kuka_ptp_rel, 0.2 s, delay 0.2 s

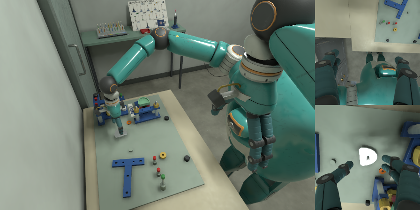R joints 113 61 -110 76 113 -68 113, 583 -279 68, 0 0 -100, 14 -99 0, 67, tips 0 -43 145, 12 41 147, -12 42 147. L joints 128 66 -54 106 -51 115 -7, 342 146 406, 0 0 -100, 0 -100 0, 126, tips 0 75 145, 12 -74 147, -12 -74 147. Torso joints 443. Base. Camera 565 336 707, -21 -72 -66, -95 30 -2

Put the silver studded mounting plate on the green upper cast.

R: PTP_REL {A1 -2.14, A2 -0.86, A3 0.05, A4 -0.57, A5 -0.83, A6 1.86, A7 0.63}
R: GRIP(61.3)
R: SET_thumb({thumb_x 0.0, thumb_y 1.1, thumb_z 0.0})
R: SET_index({index_x 0.0, index_y -1.2, index_z 0.0})
R: SET_middle({middle_x 0.0, middle_y -1.3, middle_z 0.0})
